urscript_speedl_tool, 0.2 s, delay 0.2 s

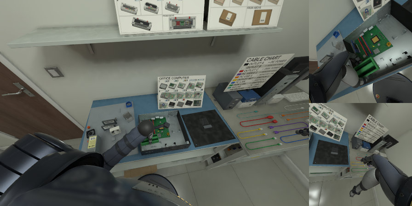R 513 353 106, 0 100 0, 37 0 93, 96, tips 15 -12 123, 21 106 124, 4 106 125, -13 107 122, -28 104 102. L -32 640 250, 7 94 -32, 21 -33 -92, 44, tips 15 -18 124, 24 -76 125, 6 -77 125, -10 -43 56, -22 -41 51. Base. Camera 788, 0 76 65, 100 0 0

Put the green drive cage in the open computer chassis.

speedl(in_tool([0.000, 0.000, 0.000, 0.00, 0.00, 0.00]), a=5) # right
rq_move(0) # right
set_thumb([0.000, 0.000, 0.000]) # right
set_index([0.000, 0.000, 0.000]) # right
set_middle([0.000, 0.000, 0.000]) # right
set_ring([0.000, 0.000, 0.000]) # right
set_little([0.000, 0.000, 0.000]) # right
speedl(in_tool([0.021, -0.055, 0.163, 0.02, -0.02, 0.08]), a=5) # left
rq_move(178) # left
set_thumb([-0.003, -0.010, -0.001]) # left
set_index([0.000, 0.000, 0.000]) # left
set_middle([0.000, 0.000, 0.000]) # left
set_ring([0.000, 0.000, 0.000]) # left
set_little([0.000, 0.000, 0.000]) # left
set_base([0.000, 0.000, 0.00])
